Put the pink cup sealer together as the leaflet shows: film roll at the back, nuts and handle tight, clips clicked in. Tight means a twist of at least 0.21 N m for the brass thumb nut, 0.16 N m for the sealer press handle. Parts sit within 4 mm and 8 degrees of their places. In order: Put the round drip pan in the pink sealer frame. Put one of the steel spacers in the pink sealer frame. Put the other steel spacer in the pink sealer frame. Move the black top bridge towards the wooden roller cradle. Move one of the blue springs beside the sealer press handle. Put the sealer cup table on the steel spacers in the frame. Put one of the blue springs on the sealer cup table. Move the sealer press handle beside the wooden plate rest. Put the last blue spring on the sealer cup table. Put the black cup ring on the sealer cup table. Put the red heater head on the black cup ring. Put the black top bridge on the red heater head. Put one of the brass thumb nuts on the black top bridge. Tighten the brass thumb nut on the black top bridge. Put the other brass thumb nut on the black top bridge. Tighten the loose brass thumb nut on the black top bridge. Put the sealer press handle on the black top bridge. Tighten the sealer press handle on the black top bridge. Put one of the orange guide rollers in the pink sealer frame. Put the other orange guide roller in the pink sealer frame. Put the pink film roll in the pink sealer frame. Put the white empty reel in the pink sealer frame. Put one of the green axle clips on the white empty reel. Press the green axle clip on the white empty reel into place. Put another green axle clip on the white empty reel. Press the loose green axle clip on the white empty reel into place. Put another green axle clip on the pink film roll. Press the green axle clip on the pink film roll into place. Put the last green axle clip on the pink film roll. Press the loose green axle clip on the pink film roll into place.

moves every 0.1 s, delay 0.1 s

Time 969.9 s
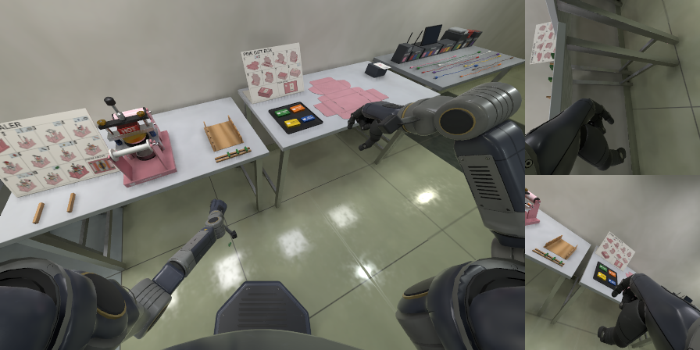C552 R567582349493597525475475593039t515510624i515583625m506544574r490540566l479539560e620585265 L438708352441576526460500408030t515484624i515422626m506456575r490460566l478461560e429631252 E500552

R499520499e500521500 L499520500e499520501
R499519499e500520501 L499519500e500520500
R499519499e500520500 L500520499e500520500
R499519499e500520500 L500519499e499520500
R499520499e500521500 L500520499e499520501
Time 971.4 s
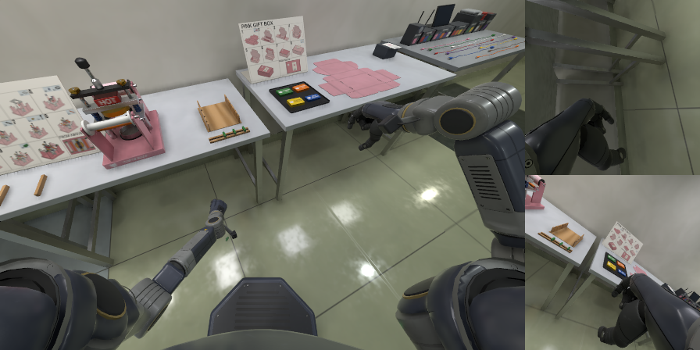C552 R567581349493597525475475593039t515510624i515583625m506544574r490540566l479539560e620584265 L438708352441576526460500408030t515484624i515422626m506456575r490460566l478461560e429631252 E500552

R500520499e500521500 L499520499e500520501
R499520499e500521500 L500520500e500520501
R499520499e500521500 L500521500e499520501
R499519499e500520500 L500519499e499521500
R500519499e500520500 L499519499e500521499
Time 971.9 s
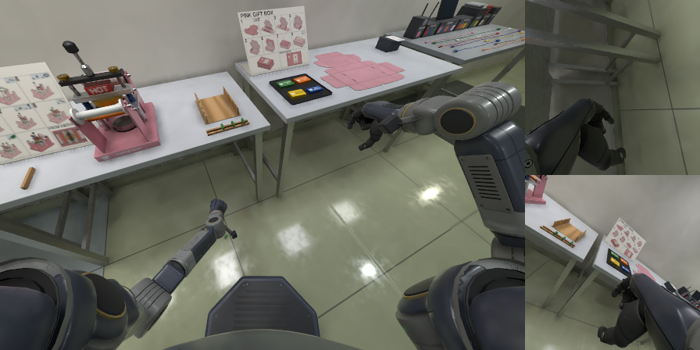C552 R567581349493597525475475593039t515510624i515583625m506544574r490540566l479539560e620584265 L438708352441576526460500408030t515484624i515422626m506456575r490460566l478461560e429631252 E500552

R500520499e500521500 L499520499e500520500
R499520499e500521500 L500521500e499520501
R499521499e500522500 L500521500e499521501
R499521499e500522500 L500521499e500521501
R500519499e500521500 L500519499e500520500
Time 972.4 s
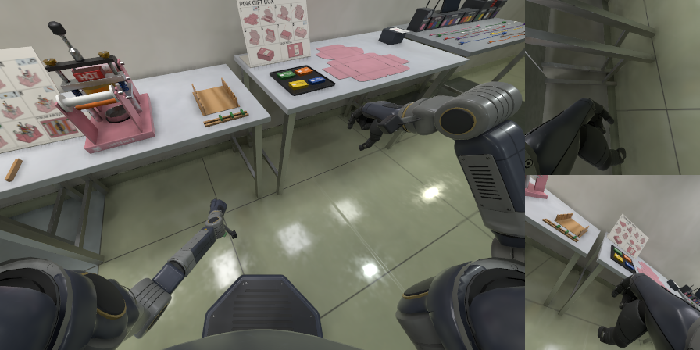C552 R567581349493597525475475593039t515510624i515583625m506544574r490540566l479539560e620584265 L438708352441576526460500408030t515484624i515422626m506456575r490460566l478461560e429631252 E500552

R500518499e500520500 L500519499e500520500
R499519499e500520500 L499520500e499520501
R499520499e500520500 L499520500e499520501
R499520499e500520500 L500519500e500520500
R500519499e500520500 L500519499e500520500
